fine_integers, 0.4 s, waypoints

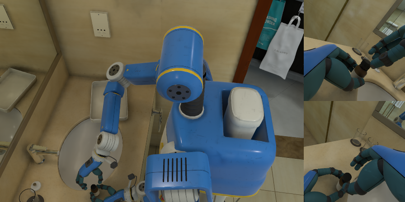R 422 107 114, -11 25 -96, 90 43 1, 47, tips 15 16 124, 24 78 125, 6 78 125. L 416 115 52, 89 -41 -21, -42 -91 0, 24, tips 15 -26 124, 20 -65 125, 4 -65 126. Base. Camera 106 561 1274, 8 -63 -78, -99 -12 0
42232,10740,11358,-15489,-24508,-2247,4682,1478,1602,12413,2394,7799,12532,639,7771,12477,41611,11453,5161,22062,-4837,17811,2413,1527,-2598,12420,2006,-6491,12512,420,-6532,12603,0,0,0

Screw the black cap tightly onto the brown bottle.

42406,10171,11496,-14723,-21856,-4368,4649,1478,1627,12413,2401,7817,12540,632,7830,12462,41602,11482,5180,22057,-4832,17815,938,1806,-5505,11348,1985,-4717,11857,481,-5464,12122,-5,-2,0
